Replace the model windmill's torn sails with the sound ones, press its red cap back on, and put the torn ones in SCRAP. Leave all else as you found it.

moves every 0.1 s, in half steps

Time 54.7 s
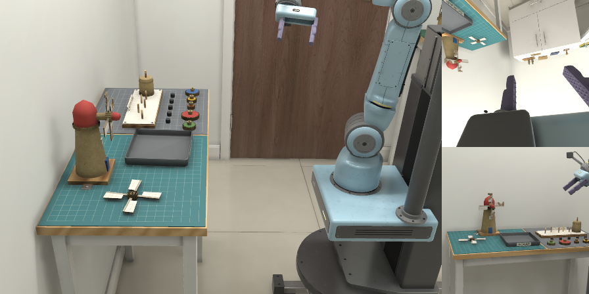C530 R541600569481565427598506480072e628581589

hold
B505500506
B518500520
B532500534
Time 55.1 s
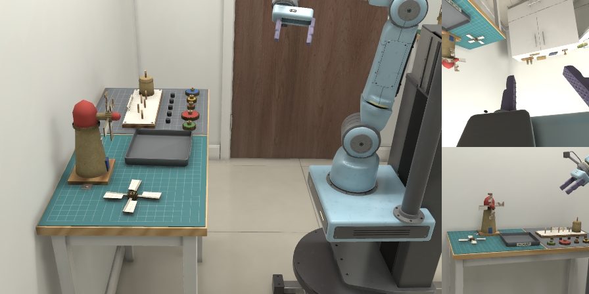C530 R537599565484565426598506484072e625581589

B538499541
B533498537
B521498523
hold
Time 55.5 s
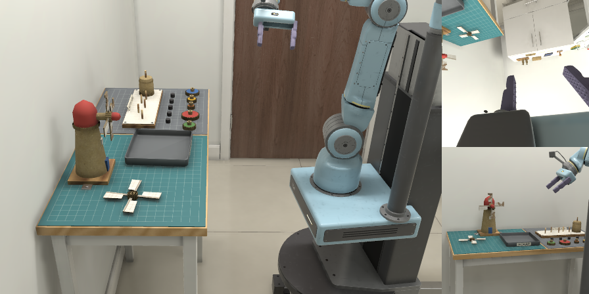C530 R527600557491565425600505493072e611581588

hold
hold
hold
hold
hold
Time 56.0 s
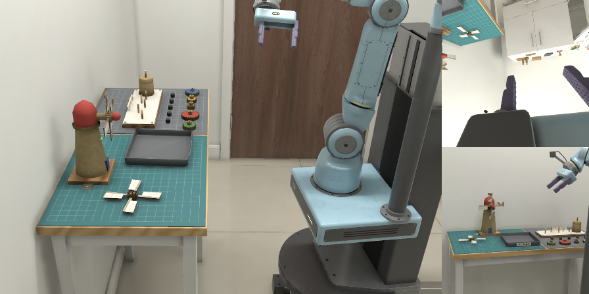C530 R528600557491565425600506492072e612581588

R487504493506496508460
R469510485511490517460
R442518473521480531461
R420526463531470545500
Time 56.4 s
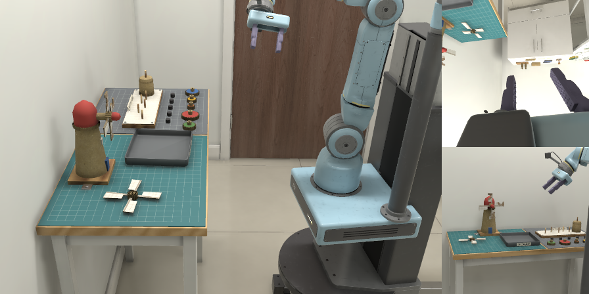C530 R520602554487570430598519502046e606581589

R402530453537462551500
R393534450542458555500
R390536451547456553500
R393536450549452549500
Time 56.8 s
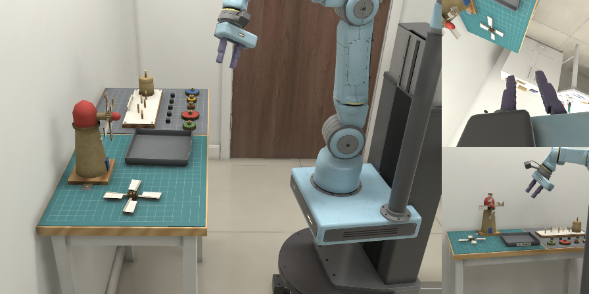C530 R498609544476583449578548541031e588581588

R391538449550450545500
R391540449553450542500
R391542449555450536500
R391544449557450531500
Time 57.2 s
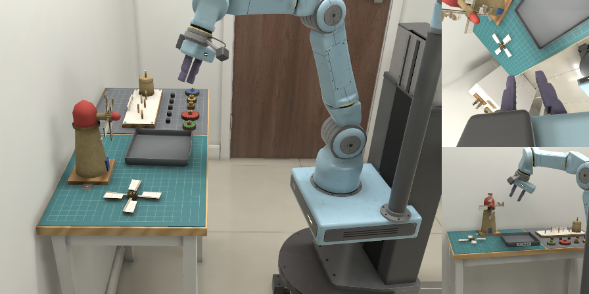C530 R474617533465589472540541582031e564586581

R392544452555452525500
R396544451550456522500
R400544452542464515500
R413538457532474511500
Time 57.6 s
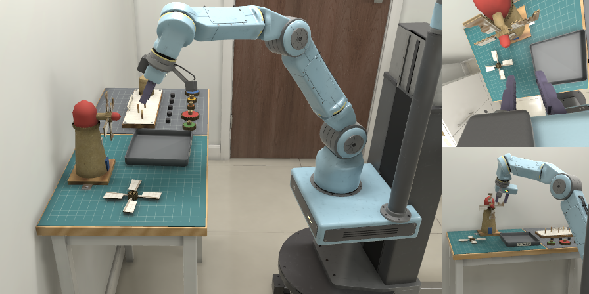C530 R454626524457590491508514599031e541600567

R438528470521484507500
R464516483511492504500
R481506493
R494504498
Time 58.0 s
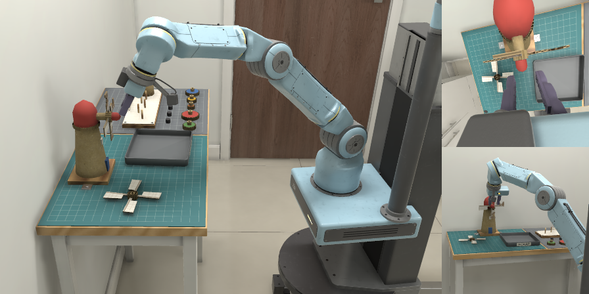C530 R442631518454589498497500600031e532611558

hold
hold
hold
hold
R492504499
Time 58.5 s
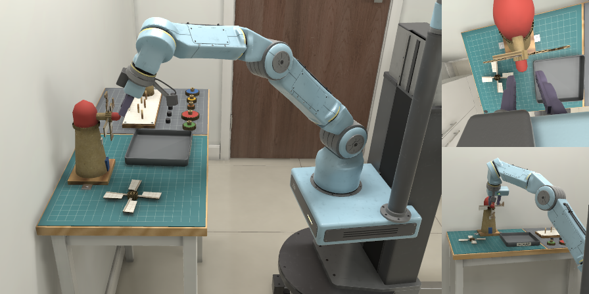C530 R442631518454589498497500600031e532610559

R485510501500502500500
R482520502
R482522502
R489516502
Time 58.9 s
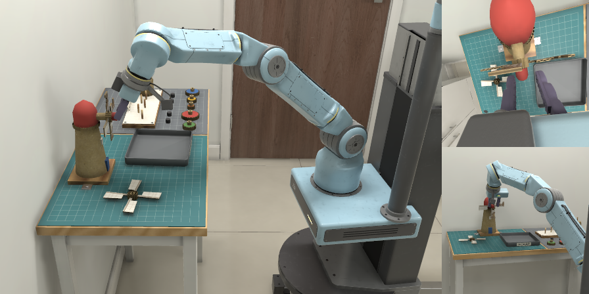C530 R438635519454589499498500600031e529613558

R494508504
R499502504
hold
hold
R499500502500500500485
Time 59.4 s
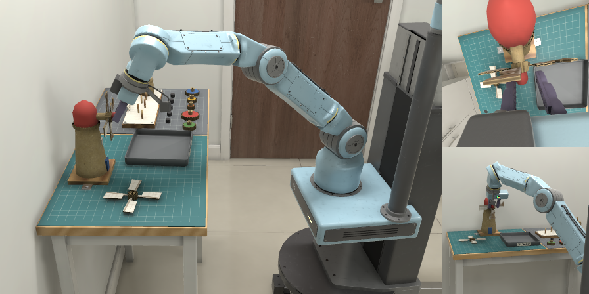C530 R437636519454589499498500600031e529613558

hold
hold
hold
R499500502500502500492
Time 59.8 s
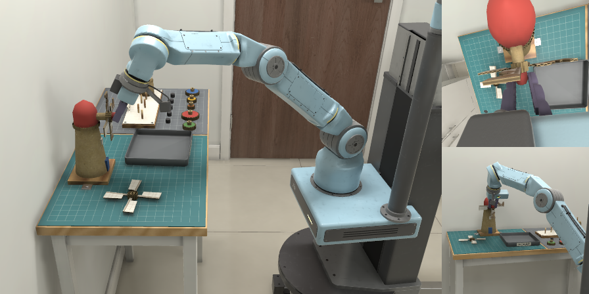C530 R437636519454589499497500600019e529613558

hold
hold
R500500500502500501504
hold
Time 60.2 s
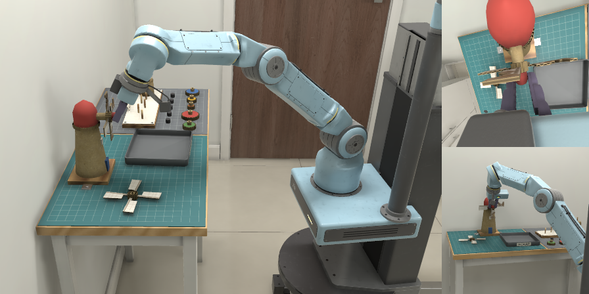C530 R437636519454589499498500600019e529614558

R500500500500500500500
hold
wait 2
R504500501
R510500501
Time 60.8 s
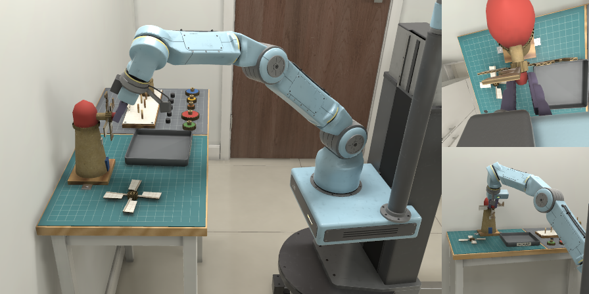C530 R438636519454589499498500600019e529613558

R521500501
R529502502
R540510499
R548522496
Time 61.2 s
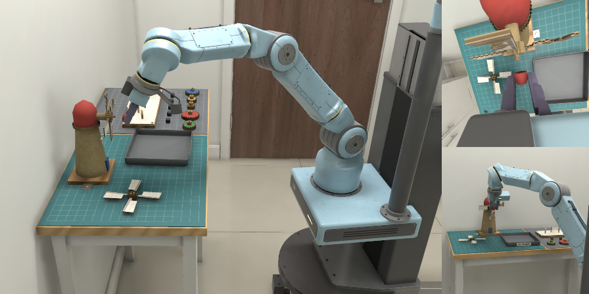C530 R445637519454589499498500600019e536606561

R546548491
R543574487
R537592485
R532594486
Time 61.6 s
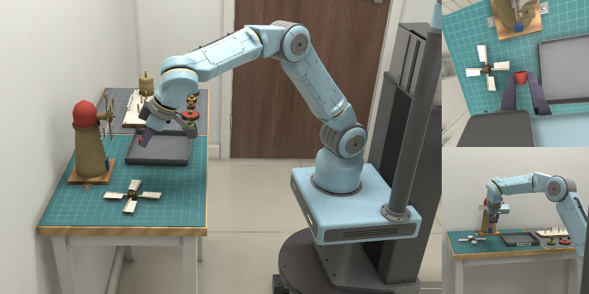C530 R454654516454589499498500600019e543600564

R524598487
R518592491e489508496
R508572496e485510499
R502550501e489510496
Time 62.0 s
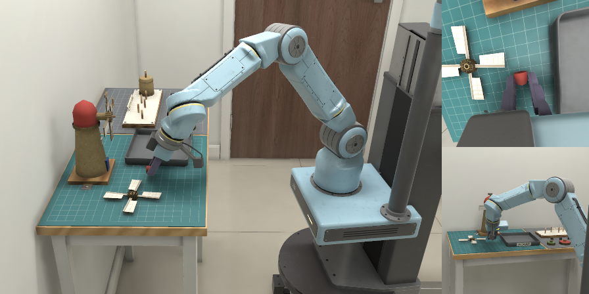C530 R457672515454589499498500600019e541601562

R500526500e495506496
R500510500e498502499
hold
hold
hold
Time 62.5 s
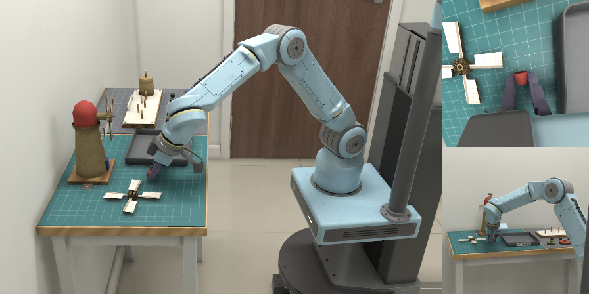C530 R457674515454589500498500600019e540602562

R500502500499500497510
hold
R499500502500500500500
hold
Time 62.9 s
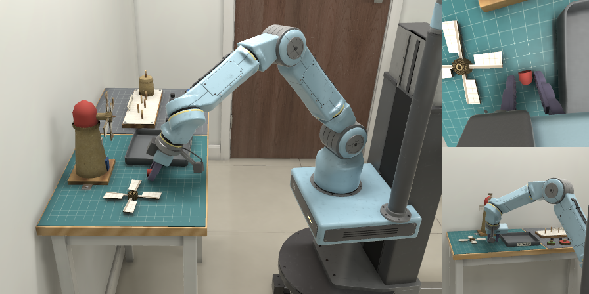C530 R457675515455589499498500600029e540602562

hold
hold
hold
R501500496
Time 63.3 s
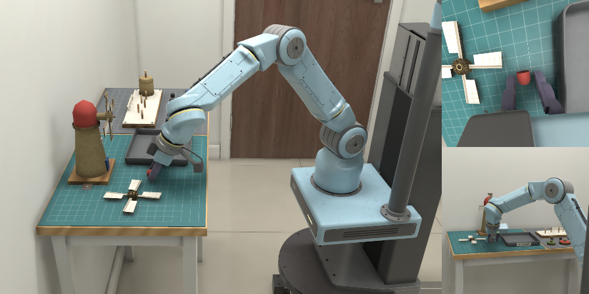C530 R457675515454589499498500600029e540602562

R502498494
R504490495502498501500
R504480499503498503500
R504468501510494508500
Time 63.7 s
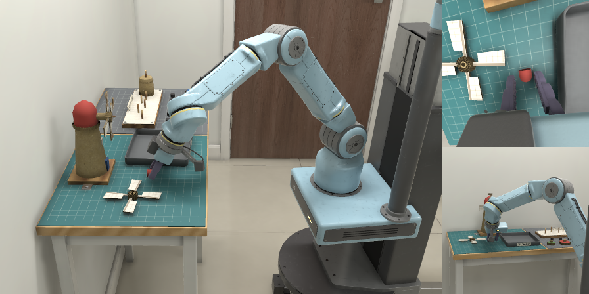C530 R457673514454589500497499600029e541601562

R501458504521486514500
R491456507531480519500
R483458511536478523500
R480458510539476527500
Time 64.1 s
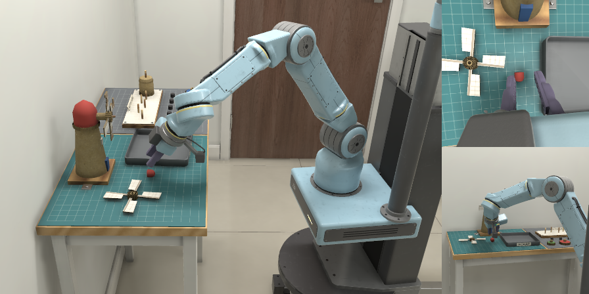C530 R456663516441580511486477596029e546599559

R477458511541474527500
R478462509539474527500
R480460510539476527506
R480460508539476527500
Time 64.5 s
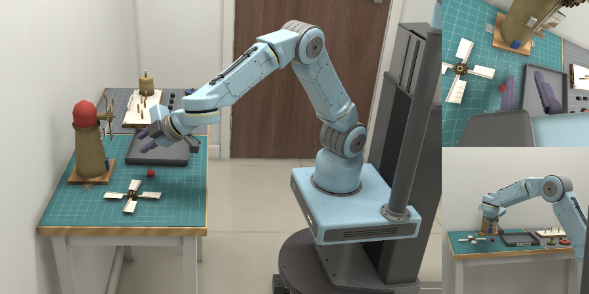C530 R451654518424561520476445580031e551598555

R478464507539474527500
R480470508539474527500
R481474506539476527500
R481478506539476527500
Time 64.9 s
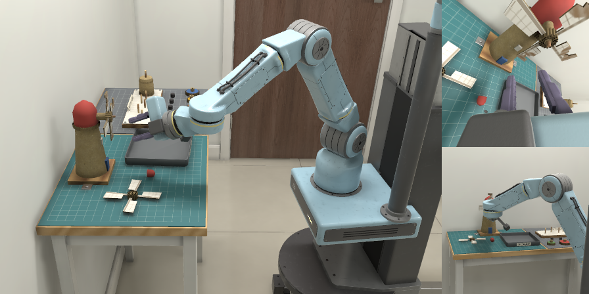C530 R447647520410538519477419554035e555597553

R481480506539476527500
R481478506539474527500
R482478504539474527500
R483480505538476524500
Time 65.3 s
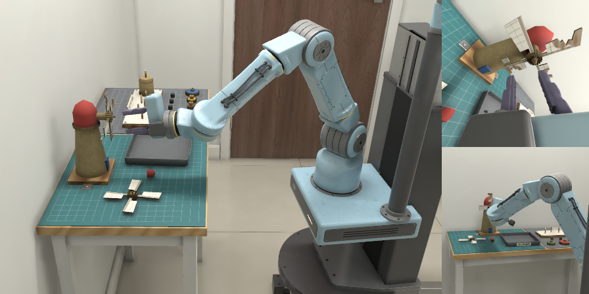C530 R442642521402515509488403523035e555597552

R484482503534478523500
R487486502526484517500
R494492500515490512500
R497496501509494505500
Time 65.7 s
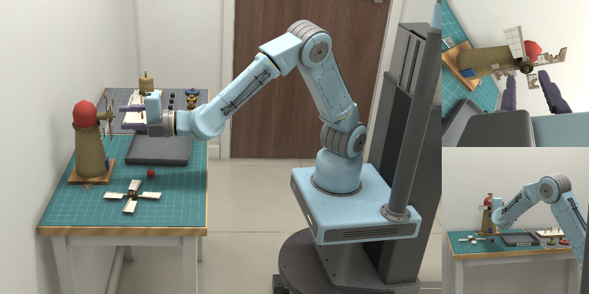C530 R440639521400501499499400503035e554598552

hold
hold
hold
hold
R492498499
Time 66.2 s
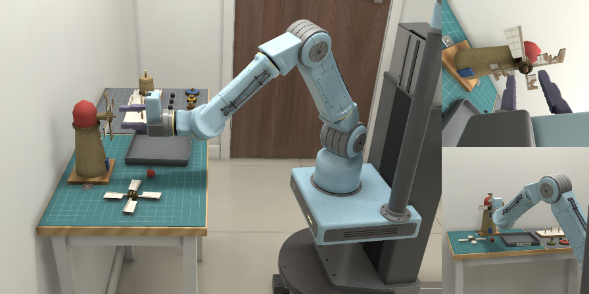C530 R439639522400500498500400501035e554598553

R481498500
R472496501
R470494500
R479496499
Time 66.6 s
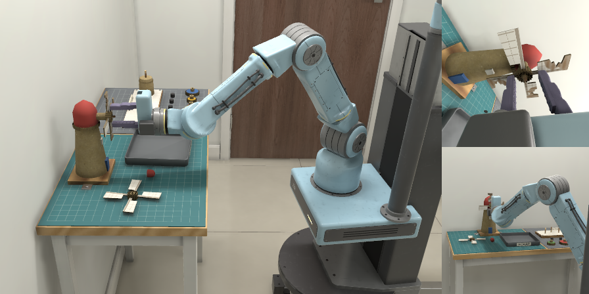C530 R434638521400500498500400501035e551600552

R489496500
R496496501
R497498501500500500487
hold
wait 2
